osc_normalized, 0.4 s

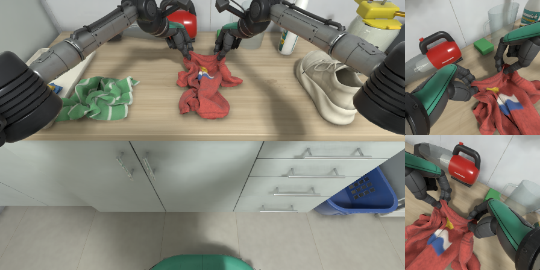R 733 -56 931, -3 33 -94, 99 14 2, 0, tips 16 43 122, 24 57 125, 6 55 123, -11 43 56, -22 42 51. L 732 50 934, -4 -35 -94, -99 15 -1, 0, tips 17 -45 123, 23 -61 124, 6 -55 125, -10 -43 56, -22 -42 51. Base. Head 0 46. Camera 132 0 1291, 60 0 -80, 0 -100 0

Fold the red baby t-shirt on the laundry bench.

[0.050, 0.001, -0.110, 0.002, 0.020, 0.004, 1.00, 0.000, 0.000, 0.000, 0.000, 0.000, 0.000, 0.000, 0.000, 0.000, 0.000, 0.000, 0.000, 0.000, 0.000, 0.000, 0.048, 0.000, -0.112, 0.011, 0.020, 0.010, 1.00, 0.000, 0.000, 0.000, 0.000, 0.000, 0.000, 0.000, 0.000, 0.000, 0.000, 0.000, 0.000, 0.000, 0.000, 0.000, 0.000, 0.000, 0.000, 0.000, 0.000]
